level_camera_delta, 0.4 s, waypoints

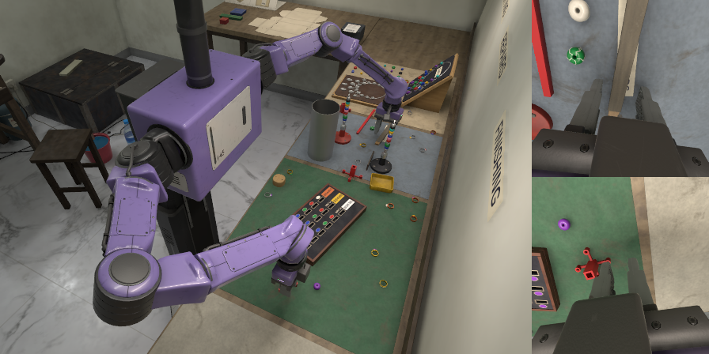R 49 819 435, 0 100 0, -47 0 -88, 21. L 478 899 1161, 0 100 0, 82 0 -58, 45. Base. Camera 930, -1 70 71, 100 1 0

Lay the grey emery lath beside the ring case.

L500519500
